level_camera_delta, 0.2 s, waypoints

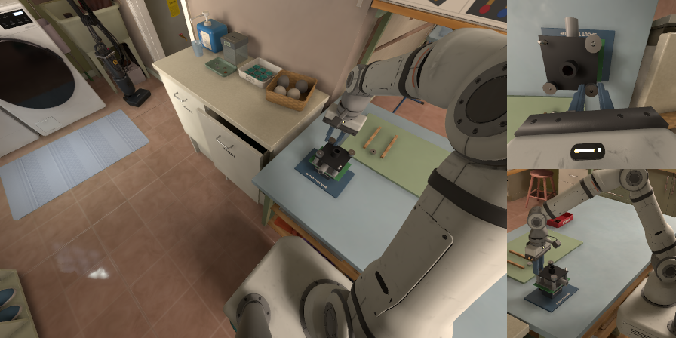R 281 496 432, 0 100 0, -80 0 59, 23. Base. Camera 626, 0 85 53, 100 0 0

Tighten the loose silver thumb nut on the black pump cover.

R500500500500561500496 B500500500
